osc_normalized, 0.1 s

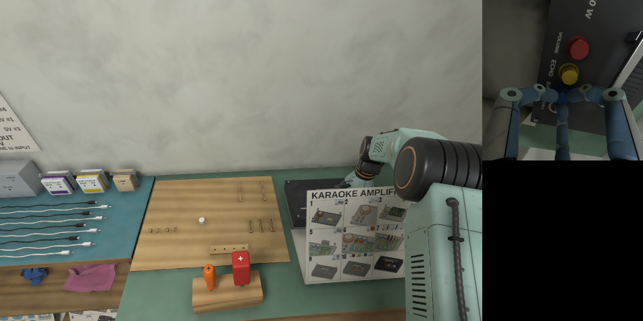R 588 -197 83, 0 0 -100, 98 -20 0, 17, tips 0 -17 131, 14 8 132, -14 8 132. Base. Camera 55 209 762, 75 -1 -66, -2 -100 0

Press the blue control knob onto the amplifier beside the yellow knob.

[0.001, 0.000, 0.003, 0.000, 0.000, 0.000, 0.64, 0.000, 0.000, 0.000, 0.000, 0.000, 0.000, 0.000, 0.000, 0.000, 0.000, 0.000, 0.000]
